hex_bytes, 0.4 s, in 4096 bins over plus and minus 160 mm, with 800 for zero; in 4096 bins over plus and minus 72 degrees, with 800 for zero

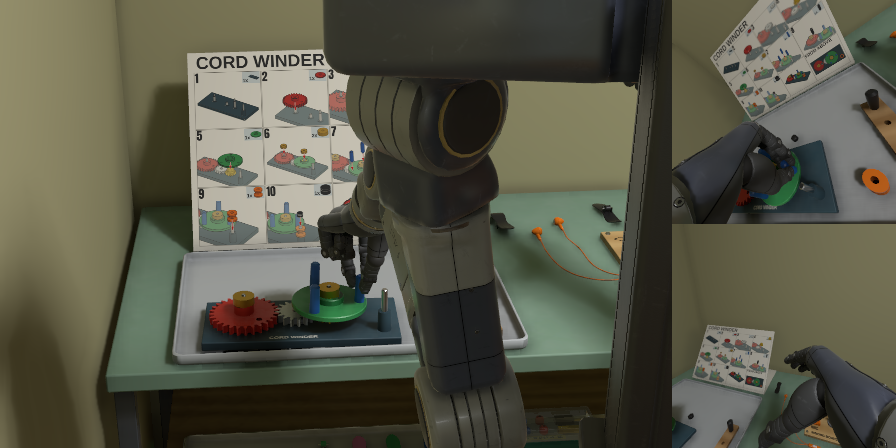R 363 409 1307, -65 71 26, -1 -35 94, 96, tips 15 -12 123, 21 106 124, 4 106 125, -13 107 122, -28 104 102. L 27 625 1266, -5 100 8, 36 10 -93, 0, tips 15 -39 124, 24 -51 125, 5 -57 125, -10 -43 56, -22 -42 51. Base. Camera 1499, 0 40 92, 100 1 0

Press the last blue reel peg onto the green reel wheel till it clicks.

8008008008008008000008008008008008008008008008008008008008008008008078017E9800800800FFF80E812809800800800800800800800800800800800800800800800
